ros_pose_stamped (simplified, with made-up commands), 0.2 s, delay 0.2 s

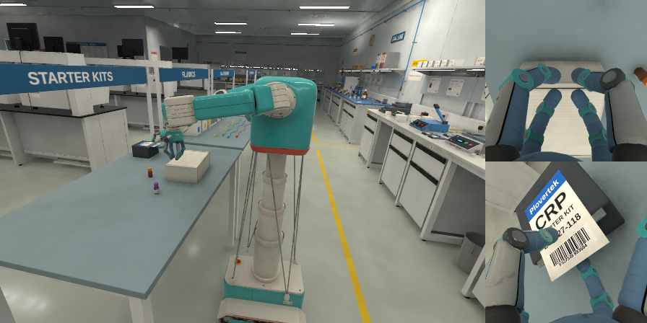R 741 -215 84, 82 -5 -57, -57 6 -82, 27, tips 0 -20 123, 95 0 110, 0 20 123, -93 0 112. L 466 147 151, 0 0 -100, 71 71 1, 19, tips 0 17 123, 17 0 123, 0 -16 123, -17 0 123. Base. Camera 46 1132 538, 10 -93 -36, -99 -13 4
right_pose: {position: {x: 0.7408, y: -0.2154, z: 0.0841}, orientation: {x: -0.601, y: 0.653, z: -0.334, w: 0.319}}
right_gripper: {position: 0.0266}
right_thumb: {thumb_x: 0.0000, thumb_y: -0.0197, thumb_z: 0.1234}
right_index: {index_x: 0.0950, index_y: 0.0000, index_z: 0.1097}
right_middle: {middle_x: 0.0000, middle_y: 0.0204, middle_z: 0.1233}
right_ring: {ring_x: -0.0928, ring_y: 0.0000, ring_z: 0.1115}
left_pose: {position: {x: 0.4656, y: 0.1466, z: 0.1512}, orientation: {x: 0.382, y: 0.924, z: 0.003, w: 0.001}}
left_gripper: {position: 0.0192}
left_thumb: {thumb_x: 0.0000, thumb_y: 0.0166, thumb_z: 0.1234}
left_index: {index_x: 0.0167, index_y: 0.0000, index_z: 0.1229}
left_middle: {middle_x: 0.0000, middle_y: -0.0160, middle_z: 0.1229}
left_ring: {ring_x: -0.0167, ring_y: 0.0000, ring_z: 0.1229}
base: {forward: 0.0000, left: 0.0000, turn_left: 0.000}

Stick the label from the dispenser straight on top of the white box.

right_pose: {position: {x: 0.7408, y: -0.2154, z: 0.0842}, orientation: {x: -0.601, y: 0.653, z: -0.334, w: 0.318}}
right_gripper: {position: 0.0118}
right_thumb: {thumb_x: 0.0000, thumb_y: -0.0116, thumb_z: 0.1234}
right_index: {index_x: 0.0966, index_y: 0.0000, index_z: 0.1081}
right_middle: {middle_x: 0.0000, middle_y: 0.0126, middle_z: 0.1233}
right_ring: {ring_x: -0.0959, ring_y: 0.0000, ring_z: 0.1087}
left_pose: {position: {x: 0.4657, y: 0.1466, z: 0.1512}, orientation: {x: 0.382, y: 0.924, z: 0.003, w: 0.001}}
left_gripper: {position: 0.0193}
left_thumb: {thumb_x: 0.0000, thumb_y: 0.0167, thumb_z: 0.1226}
left_index: {index_x: 0.0170, index_y: 0.0000, index_z: 0.1231}
left_middle: {middle_x: 0.0000, middle_y: -0.0163, middle_z: 0.1230}
left_ring: {ring_x: -0.0163, ring_y: 0.0000, ring_z: 0.1230}
base: {forward: 0.0001, left: 0.0000, turn_left: 0.000}
